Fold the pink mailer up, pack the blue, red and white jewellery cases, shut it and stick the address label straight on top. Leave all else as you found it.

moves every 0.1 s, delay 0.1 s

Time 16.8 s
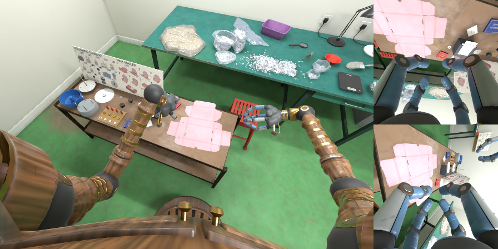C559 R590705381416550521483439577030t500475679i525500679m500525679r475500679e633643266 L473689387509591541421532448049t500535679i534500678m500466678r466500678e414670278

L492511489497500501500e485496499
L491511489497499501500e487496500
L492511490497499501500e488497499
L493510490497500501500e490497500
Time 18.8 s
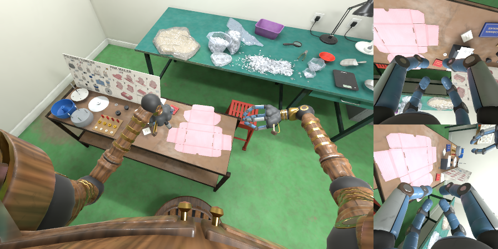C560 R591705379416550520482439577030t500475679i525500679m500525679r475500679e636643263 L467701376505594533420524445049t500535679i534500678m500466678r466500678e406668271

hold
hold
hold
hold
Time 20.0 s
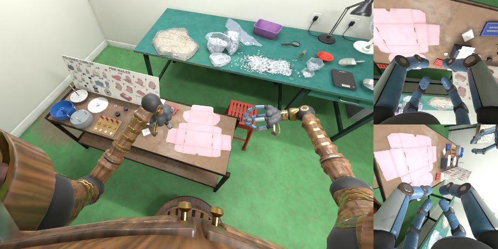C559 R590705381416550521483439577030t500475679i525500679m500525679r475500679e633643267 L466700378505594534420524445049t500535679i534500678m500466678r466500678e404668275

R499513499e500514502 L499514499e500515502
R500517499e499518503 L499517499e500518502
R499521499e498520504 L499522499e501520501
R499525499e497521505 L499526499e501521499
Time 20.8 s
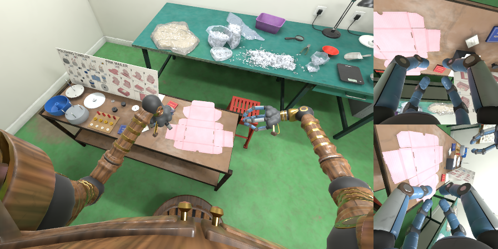C559 R590707381416550521483439577030t500475679i525500679m500525679r475500679e633644267 L467702378505594534420524445049t500535679i534500678m500466678r466500678e404668274

R499520499e499520503 L499520499e501520501
R499519499e500519503 L499520499e501520502
R499519499e500519503 L499520499e501520502
R499518499e500519503 L499519499e501520502
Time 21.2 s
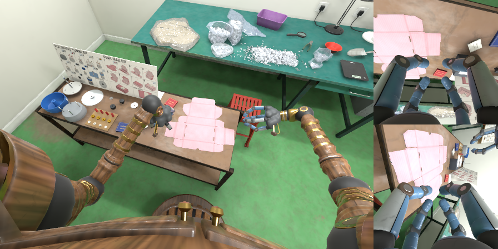C559 R590707381416550521483439577030t500475679i525500679m500525679r475500679e633643267 L466702378505594534420524445049t500535679i534500678m500466678r466500678e404667274

R499519499e499520503 L499520499e501520502
R499519499e499520503 L499519499e501520502
R499519499e499520503 L499520499e501520502
R499518499e500519503 L499519499e501520502
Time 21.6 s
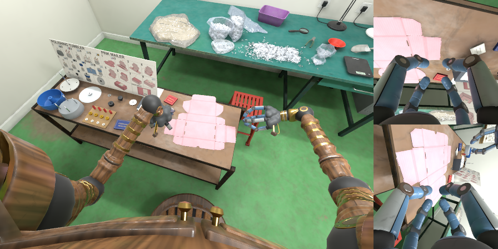C559 R590707381416550521483439577030t500475679i525500679m500525679r475500679e633643267 L466702378505594533420524445049t500535679i534500678m500466678r466500678e404667274

R499519499e500519503 L499519499e501520502
R500519499e500519503 L499519499e501520502
R499519499e499520503 L499520499e500520502
R499519499e499520503 L499520499e500520502
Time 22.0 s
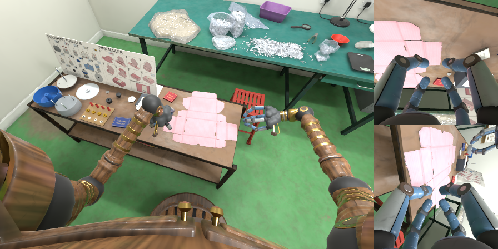C559 R590707381416550521483439577030t500475679i525500679m500525679r475500679e633644267 L466702378505594534420524445049t500535679i534500678m500466678r466500678e404668274

R499519499e499520503 L499520499e501520502
R499518500e500519503 L499519499e501520502
R499519500e500519503 L499520499e501520502
R499519499e499520503 L500520499e501520502
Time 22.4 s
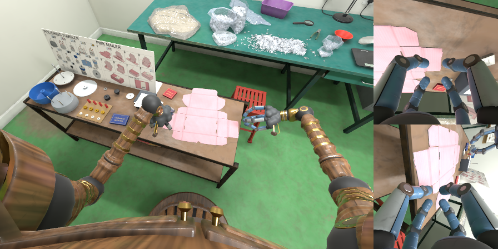C559 R590707381416550521483439577030t500475679i525500679m500525679r475500679e633644267 L466702378505594534420524445049t500535679i534500678m500466678r466500678e404668274

R500517499e500519502 L499517500e501520502
R500513499e502518501 L499513500e501520504
R499508499e502513501 L499509499e501514503
R499503499
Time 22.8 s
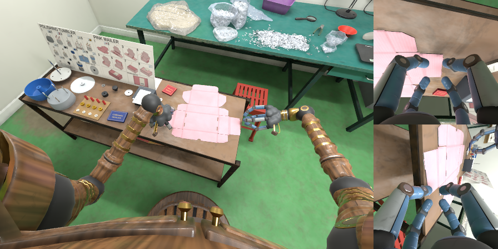C559 R590705381416550521483439577030t500475679i525500679m500525679r475500679e633643267 L466700378505594533420524445049t500535679i534500678m500466678r466500678e404668275

hold
hold
hold
hold
L502507499
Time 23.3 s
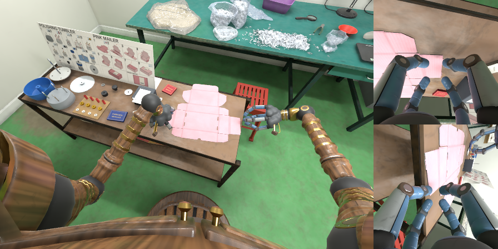C559 R590705381416550521483439577030t500475679i525500679m500525679r475500679e633643267 L466700378505594534420524445049t500535679i534500678m500466678r466500678e404668275

L504514499
R503499498 L504518500
R508500496 L504518500
R514500493500501500500 L503512499
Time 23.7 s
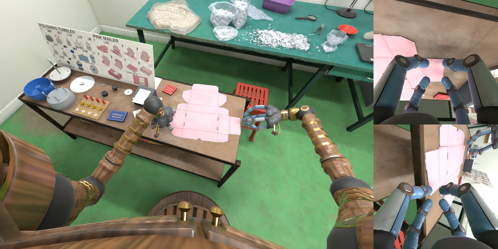C559 R591705381416550521483439577030t500475679i525500679m500525679r475500679e634643267 L468706378505594533420524445049t500535679i534500678m500466678r466500678e405669273

R518500491 L502506499
R520500490500501500500 L501503499
R519501491500501499500 L501503499
R515500493500501499500 L504503498
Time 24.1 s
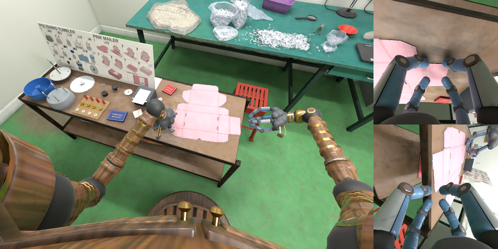C559 R599706377416550522484439577030t500475679i525500679m500525679r475500679e635643263 L469709378505594534420524445049t500535678i534500678m500466678r466500678e406669273

R510499495 L508502498
R505499497 L512502498t500501501
L515502497
L516502497i502500501
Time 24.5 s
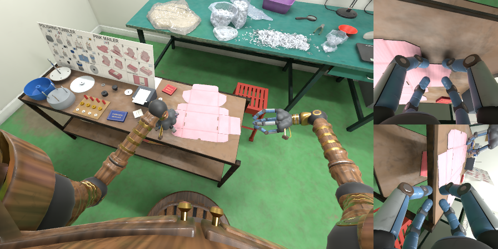C559 R603706376416550523484439577030t500475679i525500679m500525679r475500679e636643263 L473710378504594533420523444048t500533678i532500678m500466678r466500678e409670274

R499499499 L517502497t500502502
L517502497t500503501i504499502
L517502497t500503501i505499502
L517502497t500503501i505499502
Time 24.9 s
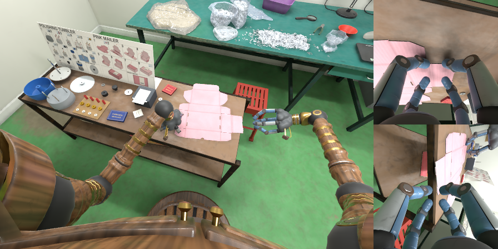C559 R603706376417550523484439577030t500475679i525500679m500525679r475500679e636643263 L480709377504594533420523444048t500534678i532500678m500466678r466500678e413671276

L515500497
L510492498501500499500i505500502
L505483497502500499500i503500501
L509481489507501498500t500496499i494500498m500504499r504500499e490498497
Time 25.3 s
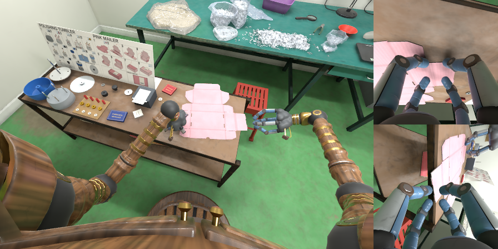C559 R603706376416550522484439577030t500475679i525500679m500525679r475500679e636643262 L485707376504594534420524445051t500536679i537500680m500466678r466500678e415671277

Re502497502 L517485479511501498500t500491496i487500495m500510496r510500496e478496493
R499499499 L523490473514501497500t500497499i496500499m500502500r502500500e468491498
L528494469516502497500t500502501i503500502m500497502r497500502e461484510
L531497466518502497500e466483516
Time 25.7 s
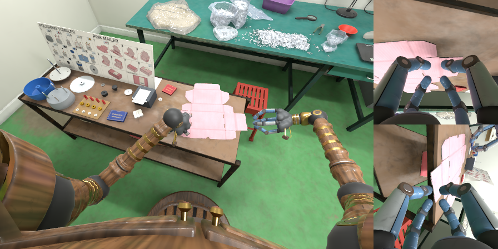C559 R603706376416550523484439577030t500475679i525500679m500525679r475500679e636642263 L495701366509584553420538453042t500532678i530500678m500470678r470500678e402667278

L536498461520502496500
L540498457522503495500i501500500
L536497462520503496500m500499500r499500500
L527497471515502497500e508500513
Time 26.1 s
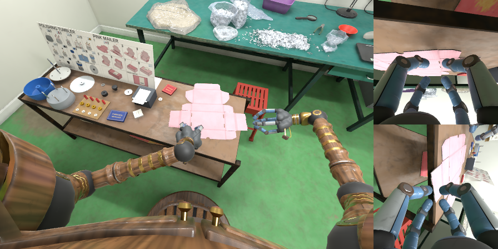C559 R603706376416550522484439577030t500475679i525500679m500525679r475500679e636642263 L510699351515566574422553468047t500534679i533500679m500467679r467500679e399665279

L515498484508501498500e505498516
L504500495e502498508
hold
hold
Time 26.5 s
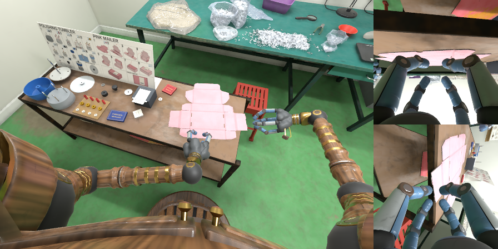C559 R603706376416550522484439577030t500475679i525500679m500525679r475500679e636642263 L516698345517558580422558475048t500534679i533500679m500466679r466500679e400664283

hold
hold
hold
R499499500 L499499501
hold
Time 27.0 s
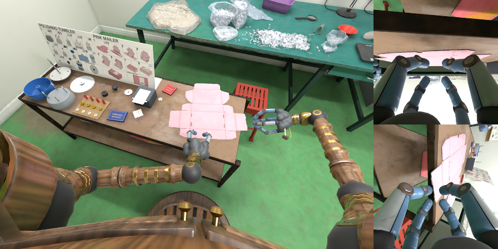C559 R603706376416550522484439577030t500475679i525500679m500525679r475500679e636642263 L516698346517558580422558475048t500534679i533500679m500466679r466500679e400664284

L499500500
hold
hold
R491496510501500494500t500496499i505500500m500504500r495500500 L491499508495500498500t500498499i498500499m500503499r503500499
R481493521502500487500t500493499i507500500m500507500r493500500 L483499517488499496500t500494497i491500496m500510496r510500496
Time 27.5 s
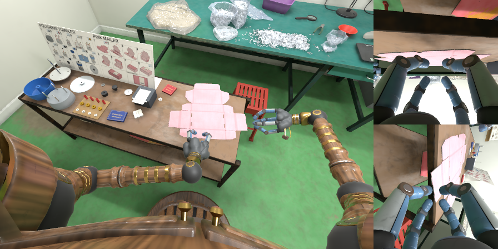C559 R602706378418553523482439577031t500475679i525500678m500525678r475500678e636642264 L514699347517560578423558473047t500533679i533500679m500467679r467500679e398664284

R471491530503500480500t500494500 L474500526482499494500t500497499i496500498m500504498r504500498
R466490536504500476500e509482520 L470500530478499493500t500493498i490500496m500510496r510500496e485498486
R464489539504500474500e509476531 L468499532477499493500t500489496i485500493m500515493r515500493e500509472
R464489538504500474500e504473539 L469498532477499493500t500489495i484500493m500516493r516500493e518516470
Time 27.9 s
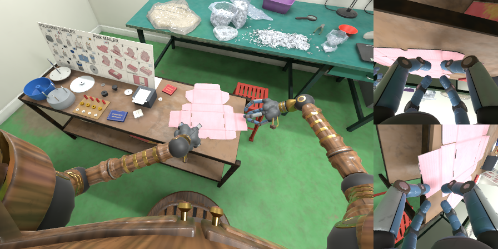C559 R590703393440576525462445574043t500469679i531500679m500531679r469500679e640634272 L503699359522579557429553454026t500524676i522500674m500479674r479500674e394663278

R464491538505500475500e497473545 L469499532478499493500t500507503i510500505m500490505r490500505e525514485
R466495536505500476500e490475547 L471504530479499493500
R470501530504500479500e485481543 L476510526482499494500
R480512516503501488500e485494526 L488518516489499496500
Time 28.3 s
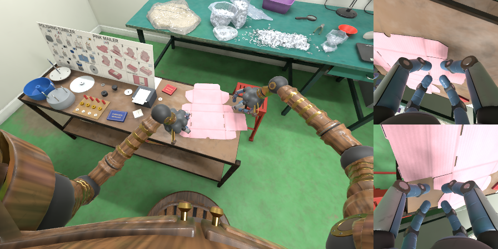C559 R576703409470591530443458571043t500469679i531500679m500532679r469500679e637624291 L491703372531591528435542436041t500531678i530500678m500470679r470500679e402667276

R491520502502501495500 L499522506
R496515493 L505515503m500499500r499500500
R495506490501501500500 L506506504501501501500m500499500
R499502488500503500500 L504501503501503501500
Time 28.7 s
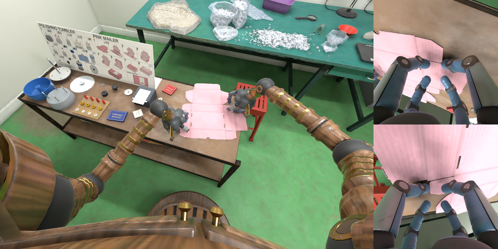C559 R573708408473591531443459571043t500469679i531500679m500532679r469500679e634626292 L492709374531591527435541436042t500531678i531500679m500469679r469500679e404668278

R503501487500504500500t500499500 L502501501501504500500t500501501
R505500486500505500500 L501501501500504499500t500502501
R506500485500505500500t500497501 L501501500500504500500
R505500485500505500500t500497501 L501501500501505500500
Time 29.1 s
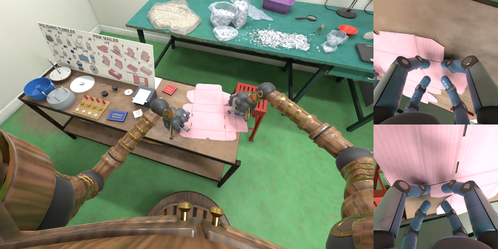C559 R576709401475591533449459575042t500470678i531500679m500532679r469500679e637629285 L493709375532591525430541441042t500530678i531500679m500468679r469500679e404667280

R505500486500505500500 L501501500501505499500t500503502
R505500486499504500500t500496501 L501500499500505499500
R505497488499504500500t500496502 L501498499500504500500t500504502
R507488495t500496502e507495496 L497490497500503500500
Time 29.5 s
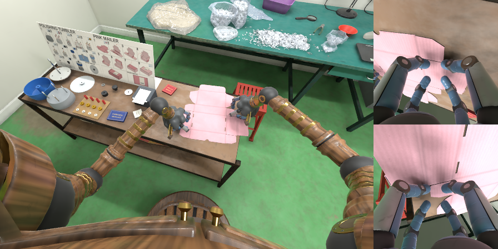C559 R578708396477591534453459578044t500468678i531500679m500532679r469500679e639631279 L494708375534591523427541445043t500531679i531500679m500468679r469500679e402665282

R509481499500501502500t500501501i497500500m500497500r503500500e509490499 L496481493502501500500t500506501i502500500m500498500r498500500
R514480494499499508500t500506499i496500500m500496500r504500500 L503477485508499501500t500502499
R518485486499497514500t500507499i496500500m500496500r504500500 L512480477513498503500t500500499r498500500
R522494481499496518500t500506499i495500500m500495500r505500500 L519488472516497504500t500498499e491501483
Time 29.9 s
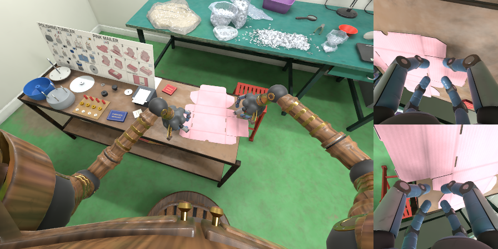C559 R585701392464587533458454578036t500473679i528500679m500528679r472500679e644629273 L496699368531588536426546451049t500535679i533500679m500467679r467500679e400666277

R523504479498496520500t500504498i493500497m500493497r507500497 L522496470518497504500e480492497
R523508480498496521500t500501500i499500500m500499500r501500500 L522501470519498504500e477487511
R524508479498496522500t500505498i493500497m500493497r507500497 L523502469519498505500e485487521
R525509476498496524500t500513493i481500490m500481490r519500490 L525501466520497505500e498490528
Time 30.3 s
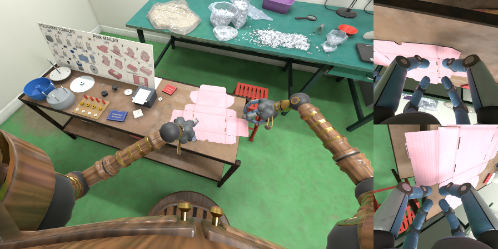C559 R593703384440575528468445578028t500476678i524500677m500524677r477500677e644635261 L505699357524578558425553461048t500534679i533500679m500466679r466500679e391661280

R525509475498496524500t500499501i501500501m500501501r499500501 L525500466521497504500e511498522
R522508478499496521500t500501500i498500499m500498499r502500499 L523500470520497504500e521508507
R517506482499497517500t500492505i512500506m500511506r488500506 L518500476516498503500
R509503489499498510500 L510500485509499502500
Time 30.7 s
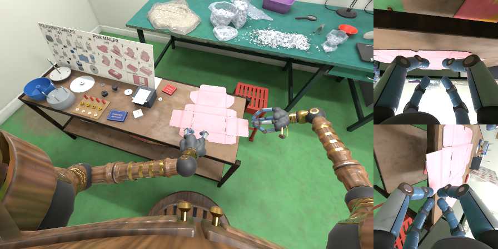C559 R602706375418552524483439577020t500479677i518500675m500518675r482500675e638641259 L514699345518560578423558474048t500534679i533500679m500466679r466500679e398663285

hold
hold
hold
R496505502 L500503502500499500500
